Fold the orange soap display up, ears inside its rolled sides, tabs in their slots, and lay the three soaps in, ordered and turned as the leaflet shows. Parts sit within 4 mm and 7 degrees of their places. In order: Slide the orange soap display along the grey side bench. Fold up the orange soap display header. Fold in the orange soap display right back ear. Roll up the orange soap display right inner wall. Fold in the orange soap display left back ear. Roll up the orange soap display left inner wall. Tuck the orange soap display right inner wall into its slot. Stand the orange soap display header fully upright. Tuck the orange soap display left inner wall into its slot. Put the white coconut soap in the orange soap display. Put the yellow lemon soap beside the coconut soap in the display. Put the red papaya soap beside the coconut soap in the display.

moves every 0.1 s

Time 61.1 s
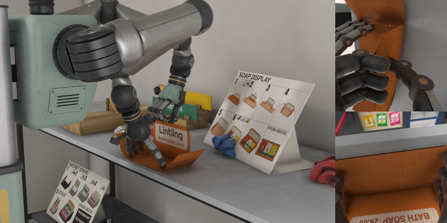C511 R485611617530591530439494579126t500423644i523575646m500574647r477574647e518501579 L498592640473594478573535559000t500500645i523489608m500489608r477489608e447495666

hold
Rt500511505i500485505 Li500500501m500500501
Lr500500501
Lt500500499
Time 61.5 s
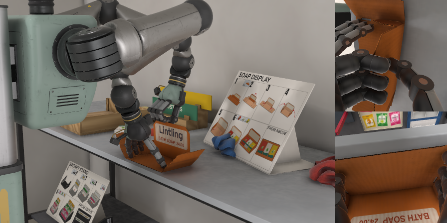C511 R485611617530591530439494579126t500423645i523575646m500574647r477574647e518501580 L498592640473594478573535558000t500500645i523489608m500489607r477489607e447495666

R500505498500500501500t500507502i500490503m500497500r500498500
R499493496498499503500t500508500i500490501m500494500r500494500 Lr500500502
R498479495497499504500t500510500i500488501m500491500r500491500 Lm500500502
R498470496498499504500t500509499i500503500m500490500r500490500 L499504499i500500502
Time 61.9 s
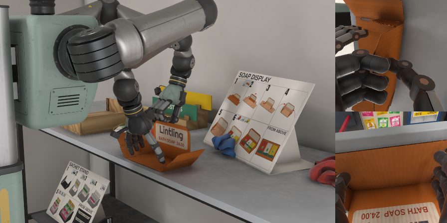C511 R485605616526593527438494578116t500433646i523564647m500566647r477566647e521498576 L498592640473594478573535558000t500500644i523489608m500489608r477489608e447495666

R498468495497499505500t500508499m500489500r500490500 Lt500500501
R503469492497499505500t500507499i500507500m500489500r500489500e513478471
R509473489497499505500t500506499m500489499r500489499
R516479485496498507500t500506500i500501500m500489500r500489500 Lm500501501
